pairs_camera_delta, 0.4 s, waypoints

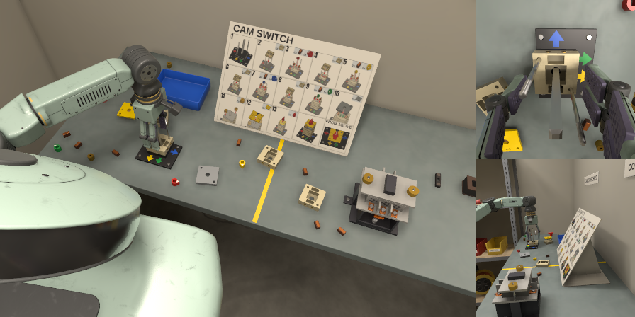R -226 -69 1053, -2 59 81, -32 76 -57, 66. Base. Camera 885, 2 -59 -80

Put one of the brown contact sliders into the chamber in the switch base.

position x=+10 y=-63 z=-87 rotation rx=-0.3 ry=+0.3 rz=+0.9 grip=-40
